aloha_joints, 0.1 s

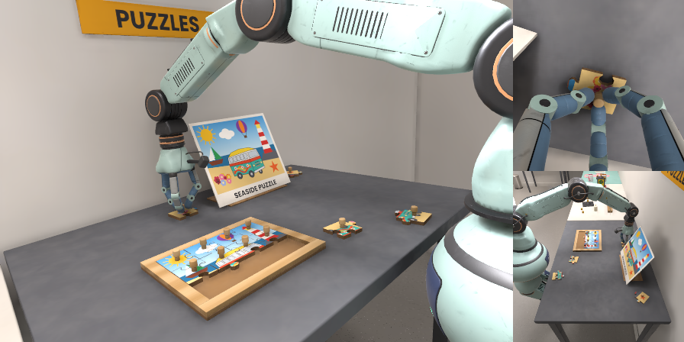R joints 5 57 56 1 60 -68, 644 -62 27, -1 0 -100, 47 88 -1, 12, tips 0 -14 146, 13 7 147, -11 7 147. Torso joints 287. Base. Camera 52 515 292, 51 -83 -23, -86 -51 -8
[0.092, 0.997, 0.983, 0.009, 1.044, -1.179, 0.08, 0.000, -0.014, 0.146, 0.013, 0.007, 0.147, -0.011, 0.007, 0.147, 0.287, 0.000, 0.000, 0.000]

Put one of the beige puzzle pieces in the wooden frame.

[0.092, 0.992, 0.984, 0.009, 1.047, -1.179, 0.04, 0.000, -0.012, 0.146, 0.010, 0.005, 0.147, -0.009, 0.006, 0.146, 0.287, 0.000, 0.000, 0.000]
